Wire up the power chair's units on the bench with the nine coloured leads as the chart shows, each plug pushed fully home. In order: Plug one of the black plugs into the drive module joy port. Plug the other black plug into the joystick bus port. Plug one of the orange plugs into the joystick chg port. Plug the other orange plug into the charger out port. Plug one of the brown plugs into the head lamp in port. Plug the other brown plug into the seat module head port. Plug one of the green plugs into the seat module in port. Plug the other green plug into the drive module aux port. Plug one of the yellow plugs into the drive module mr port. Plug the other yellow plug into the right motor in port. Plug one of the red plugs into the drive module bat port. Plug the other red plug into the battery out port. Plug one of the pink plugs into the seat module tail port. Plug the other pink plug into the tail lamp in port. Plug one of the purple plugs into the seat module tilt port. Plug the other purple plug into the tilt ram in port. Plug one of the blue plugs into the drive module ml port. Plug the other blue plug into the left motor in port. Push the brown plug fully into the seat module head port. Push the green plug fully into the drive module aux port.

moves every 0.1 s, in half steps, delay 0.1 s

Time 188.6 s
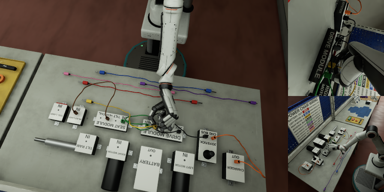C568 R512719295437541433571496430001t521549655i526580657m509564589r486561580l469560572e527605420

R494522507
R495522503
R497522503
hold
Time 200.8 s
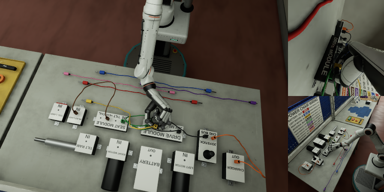C568 R512723295469538413593491463001t519550653i525583658m509563591r486560581l469559574e514610417

R498500502t505494502i499506499m500499512r500498510l501497509
R498486502501494506500t504494502r500499507
R498470500504492511500t503495502m500500503r500499504l500500504
R498462500506492511500r500500502
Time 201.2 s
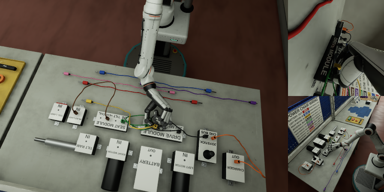C568 R512721295471538412594494466008t526546654i525589657m509561604r486557593l470555583e514607419

R498462500506492511500t499497501i500499500
R498476500
Rt498501500
hold
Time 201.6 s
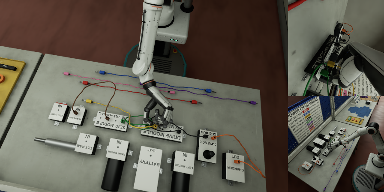C568 R512715295472539412595501470011t526542655i525589657m509561605r486557594l470555585e515605423

Rt499502499
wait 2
Rt500504500i501495500
hold
Rt500504500i501495500
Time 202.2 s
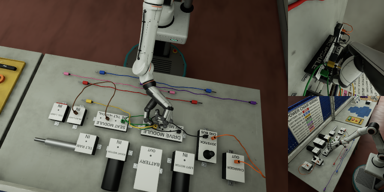C568 R512715295472539412595501470006t524546655i525586657m509561605r486557594l470555585e515605423

Rt500503500i500495500
Ri500495500
Rt500503500i500495500
Rt500499500i500499500
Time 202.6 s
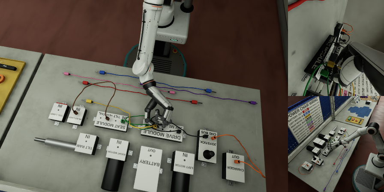C568 R512715295472539412595501470000t524550655i526581657m509561605r486557594l470555585e515605423

Rt501503498i501496497m499501499r500500499l500500499
Rt501508496i502492495m500500496r500500496l500500496
Rt501511495i502489494m500500495l501500496
Rt501507497i501493496m500500495r500500496l501501496
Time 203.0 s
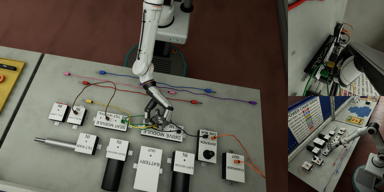C568 R512715295472539412595501470000t525549655i526580657m509562602r486557591l470555582e515605423

Rm500500495r500500496l501501496
Rm500500496r500500496
Rm500500496r500501496l500501497
R500500502i501493497m500500496r500501496l500501497
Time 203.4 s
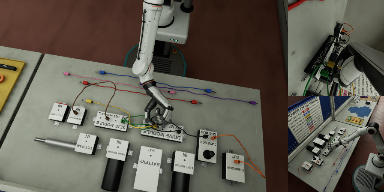C568 R512715295472539412595501470000t524549655i526580657m509562596r486557586l470556578e515605423

R500504502498500498500m500500496r499501496l500501497
R500508502499498496500i501492496m500500496r499501496l500501497
R497512503499498496500t502509496i502491495m500501497
R497514503499500496500t502511495i502489494r500502498l500501498
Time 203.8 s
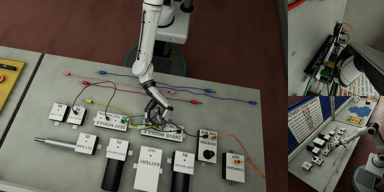C568 R512716295473539412596499471000t524550655i526580657m509562591r486558581l469558574e514605422

R497518503499502496500t503513494i503488493m500502498l500501499
R497522503501500496500t503514493i503486492r500502499
R499524504t504516492i503484491r499502499
R498518502
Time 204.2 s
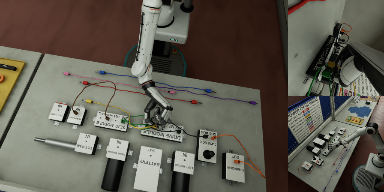C568 R512718295474539412595496470001t523550654i526581657m509564589r486560580l469559572e513607420

R500514502
hold
R497512503
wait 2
R498506502t502508496i501492496
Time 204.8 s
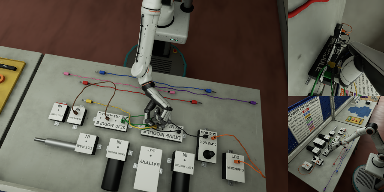C568 R512718295474539412595496471001t523550654i526581657m509564589r485561580l469559572e513607420

R500500502t500501500i500499500
R500498502t500499500i500501500
Rt500498500i500502500
R498500502498500500500t500497500i500503500
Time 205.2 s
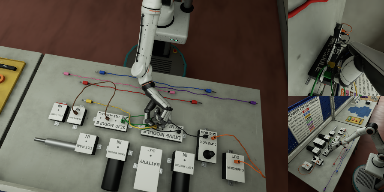C568 R512718295474540412595496470002t523549654i526582657m509564589r485561580l469559572e513607420

Rt500496500i499503500
R500498502t501490501i499510500m500498506r500497504l501498503
R499494504t501486500i498513500m500499508r501496505l501496505
R501476513t502485500m500499508r500498509l501497507
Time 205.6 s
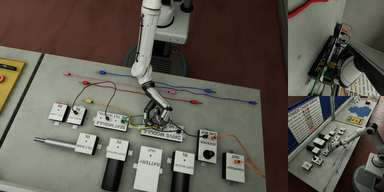C568 R513718295474539412595496470014t523542654i524592657m509562594r486558583l469557575e513607420

R501454523t502486501m499500509r500499506
R496430536t501496501m499499508l501500503
R485420544500502500500t500504501r500500503l501500502
R456434546502510500500t499507500m500500503r500500503l501500502
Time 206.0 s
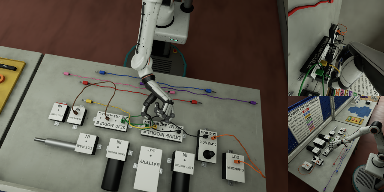C568 R511705302474539412595496470026t524532655i524597657m508562604r486557589l470555581e515598432

R427456544504518499500r500500503l500500503
R412478541506526499500i500499499r500500503
R406490537508532500500t500501500l500500502
R405496533506532499500
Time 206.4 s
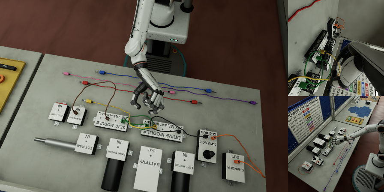C568 R493699311459543419588497453021t523537655i524596656m509562605r486557593l469555584e516593443

R401498532507534497500l501500501
R401502532507534497500
R404502531506534499500
R402506530506534499500
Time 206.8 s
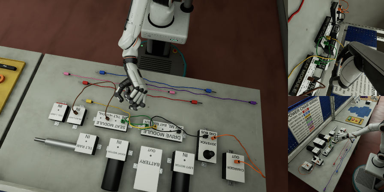C568 R471700319442547433575498433021t524537655i524596656m509562605r486558594l470555584e514592447

R404506529507534497500
R402508530507534497500
R402510530505532497500
R402514528505532497500
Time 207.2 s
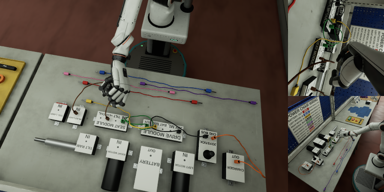C568 R449702326430552451557499418021t524537655i524596656m509562605r486558594l470555584e511593447

R402518528505530497500
R408530528504522499500
R417544527502516498500
R441564520500510500500
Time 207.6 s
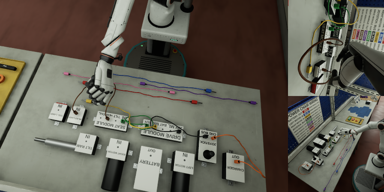C568 R428709333424555465542500409021t524537655i524596656m509562605r486558594l470555584e504596443

R467576511
R487568503
R498548502
R502526502
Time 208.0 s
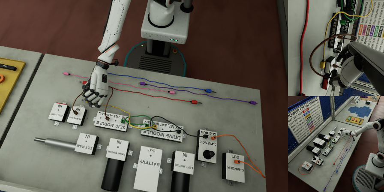C568 R424723334423554466541500409021t524537655i524596656m509562605r486558594l470555584e497602435

hold
hold
hold
hold
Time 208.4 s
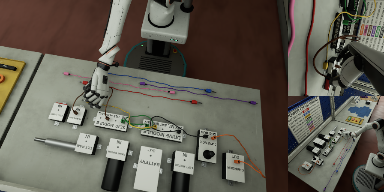C568 R424725334423554466541500409021t524537655i524596656m509562605r486558594l470555584e496603434

hold
R502498502
R504498501
hold
hold
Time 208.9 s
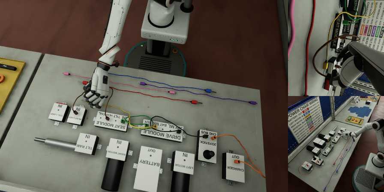C568 R424725334423554466541500409021t524537655i524596656m509562605r486558594l470555584e497603434

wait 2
Rt501505500i501495500
R500496502t501504499i501496499m500500499r500500499l500500499
R500494502t500501500i500499500m500500501r500499500l500500501
R502492502t500500499i500498499m500500501l501500500
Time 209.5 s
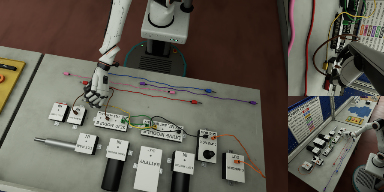C568 R424724334423554466541500409015t524540654i525593656m509562605r486557593l470555584e497602435

R502492502t501506498i501492498m500500497r500500497l501501498
R502492502t500502500i500498500m500501500r500501500l501500500
R500492502t500504499i500496499m500500499r500501499l500500499
R502492502t500498502i499503502m500500502r500500502l500500502
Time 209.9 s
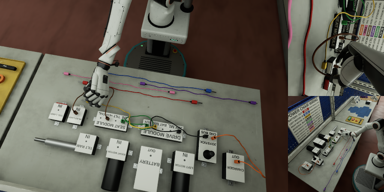C568 R424723334423554466541500409011t524543654i525590655m509562604r486557593l470555584e497602435

R502492502t500498501l500500501
R502492502
R500490500t500499500
R500492500
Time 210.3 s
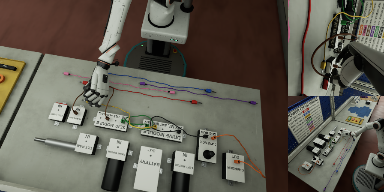C568 R424721334423554466541500409013t524542655i524591657m509562605r486557594l470555585e498601436

R502492502
R502492502
R502494502
R502498502
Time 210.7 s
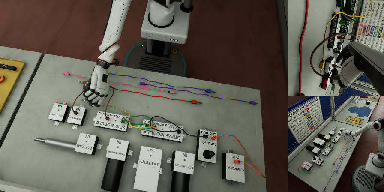C568 R424720334423554466541500409014t524541655i524591657m509562605r486557594l470555585e498601437

R502502502
R502504502
R502504502
R502504502500502500500
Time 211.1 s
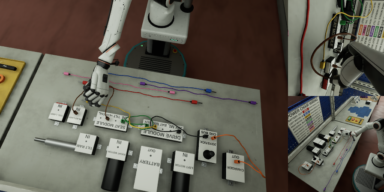C568 R424721334423554466541500409014t524541655i524591657m509562605r486557594l470555585e498601436

R500504500500510498500
R500504498500520498500
R502502498500526498500
R504502499503528497500
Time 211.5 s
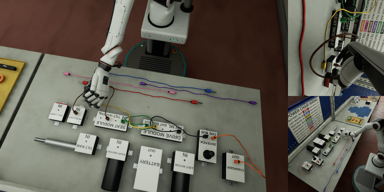C568 R424723334421556476528500404014t524542655i524591657m509562605r486557594l470555585e500602434

R502502498503528497500
R502502498501528496500
R500502500500528498500
R502502500500528498500
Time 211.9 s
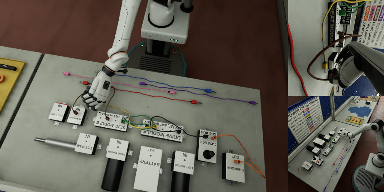C568 R424724335419559494508501400014t524542655i524591657m509562605r486557594l470555585e503603430

R502502498500526498500
R502500500500520498500
R502500500500510498500
R502498502500504500500
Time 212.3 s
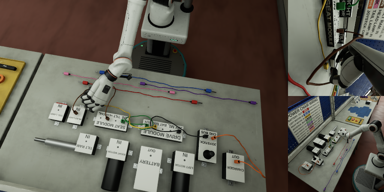C568 R424725335421561506493501400014t524542655i524591657m509562605r486557594l470555585e505604427

hold
hold
R500498502
Rt500498500i500502500
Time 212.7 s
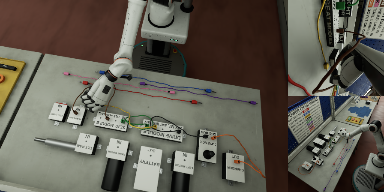C568 R424725335420560507493501400014t524542655i524591657m509562605r486557594l470555585e505604427

R500496502t499495500i499505500
hold
R500494502t500497500
R500492502
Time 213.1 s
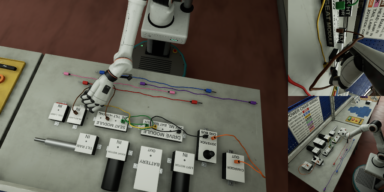C568 R424724335420560506493501400021t524537655i524596657m509562605r486557594l470555585e505604427

R502492502
R502492502
R502492502
R500492502
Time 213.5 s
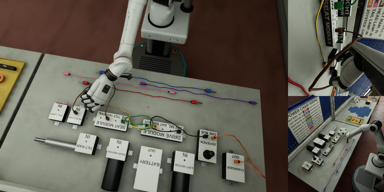C568 R424723335420560506493501400021t524537655i524596657m509562605r486557594l470555585e506603428

R500492500
R500492500
R502492502
R502492502
